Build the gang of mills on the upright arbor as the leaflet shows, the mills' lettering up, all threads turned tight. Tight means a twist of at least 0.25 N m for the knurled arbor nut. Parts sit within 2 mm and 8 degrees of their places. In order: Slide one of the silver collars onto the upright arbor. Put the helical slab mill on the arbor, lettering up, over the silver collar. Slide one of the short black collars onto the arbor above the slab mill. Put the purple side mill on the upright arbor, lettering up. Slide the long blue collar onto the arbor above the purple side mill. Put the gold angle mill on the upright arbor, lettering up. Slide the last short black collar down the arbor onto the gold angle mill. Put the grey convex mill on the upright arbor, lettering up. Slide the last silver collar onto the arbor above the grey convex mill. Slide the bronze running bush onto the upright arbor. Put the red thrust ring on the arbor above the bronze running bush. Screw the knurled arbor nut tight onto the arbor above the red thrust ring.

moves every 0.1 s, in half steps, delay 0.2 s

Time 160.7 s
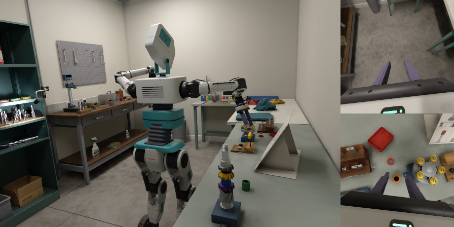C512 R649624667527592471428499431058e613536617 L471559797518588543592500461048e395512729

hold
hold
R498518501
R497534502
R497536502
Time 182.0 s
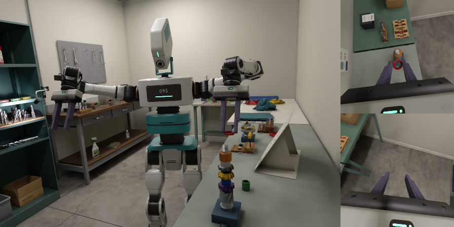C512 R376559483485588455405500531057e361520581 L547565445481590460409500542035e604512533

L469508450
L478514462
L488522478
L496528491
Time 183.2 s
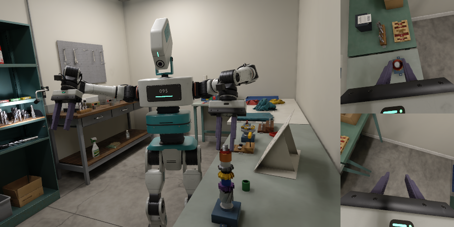C512 R376559483485588455405500531057e361520581 L540577433481590460409500542035e593516523

L498502500500500500516
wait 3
L500502500
hold
L502486500
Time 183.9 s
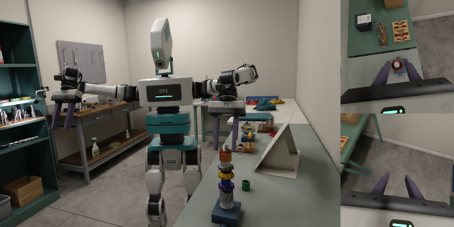C512 R376560483485588455405500531057e361520581 L540577433481590460409500542051e593516523

L500460500
L500450515504488499506
L501464537510466498500e493460512
L503480553512452497500
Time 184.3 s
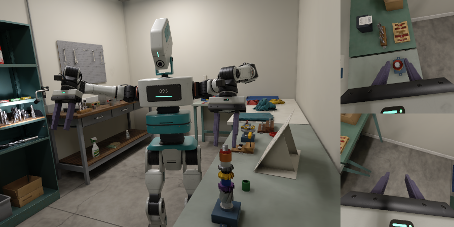C512 R376559483485588455405500531057e361520581 L540572433482590460409500541051e593515523

L504490559514448497500
L503496561516446498500
L503498561516444500500
L501498564515446500500
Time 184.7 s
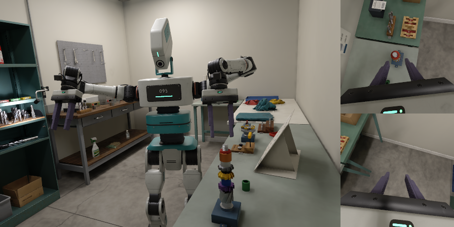C512 R376559483485588455405500531057e361520581 L541568445497593465400500507057e591507526

L500496564515446502500
L500498564516444504500
L498498565514444507500e496480509
L497498563512446507500
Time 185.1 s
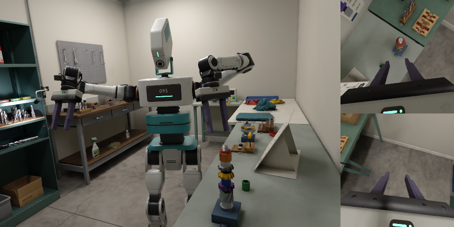C512 R376559483485588455405500531057e361520581 L541567459508597476406500466057e589502527

L495496563513446509500
L495496563513446511500
L495496563511446512500
L495496561509446510500
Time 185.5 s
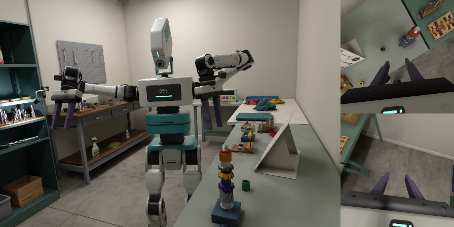C512 R376559483485588455405500531057e361520581 L540567473509599489428499431057e590499529

L494496557509448510500
L494496549507456511500e522494523
L495498536504468509500
L498498523503480505500
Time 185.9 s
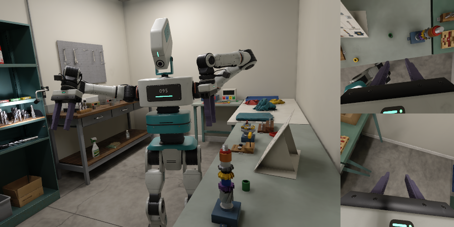C512 R376559483485588455405500531057e361520581 L539566486504600498461500408057e594498533

hold
L500500502500498500500
hold
hold
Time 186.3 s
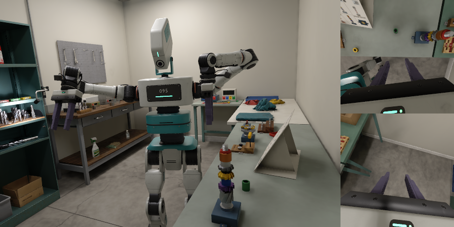C512 R376559483485588455405500531057e361520581 L538565490500600500473500404057e597498536

B497500503
B488500510
L500500500 B475500521
R503496503 B461499532
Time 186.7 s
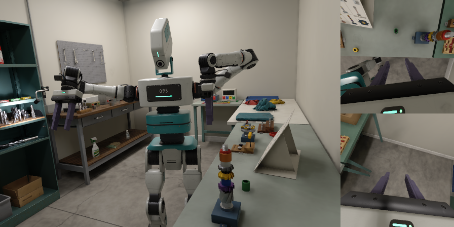C512 R376560482486588455405500530057e362520581 L539565491500600500474500404057e598498537

L503498505 B451498541
B444497547
B440497550
R500500500 B438497551
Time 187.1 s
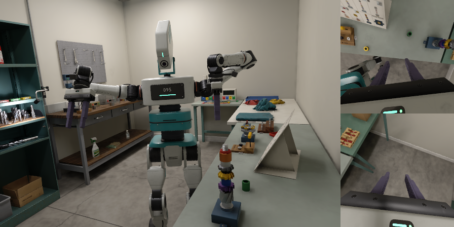C512 R393559489491588454402500520057e367519584 L554566514500600500484500401057e606498562

B440497550
R500500500 B445498547
B453498540
B463499531
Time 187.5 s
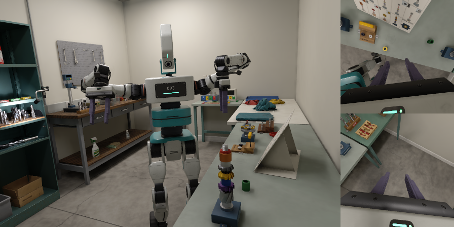C512 R415559501498588453400500505057e374519591 L570565552500600499499499400057e614498607

R498502498 B475499521
B489500511
R498504498 L498502496
R498504496
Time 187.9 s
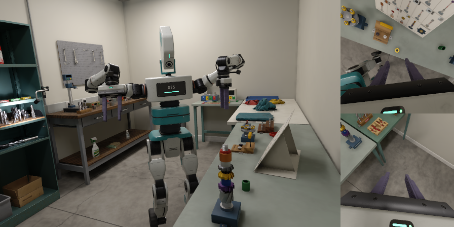C512 R426559510502588453400500496057e379519597 L576565573500600499508499400057e616498636

hold
hold
hold
hold
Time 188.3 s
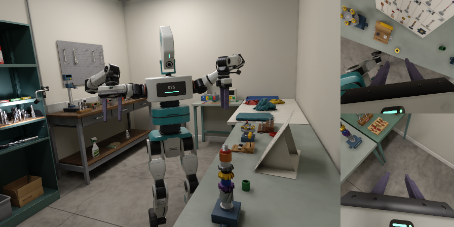C512 R426560509502588453400500496057e379520597 L576565572500600500508500400057e616498636

hold
hold
L500524500500502500500
L500550500500504500500
L500572498500506500500
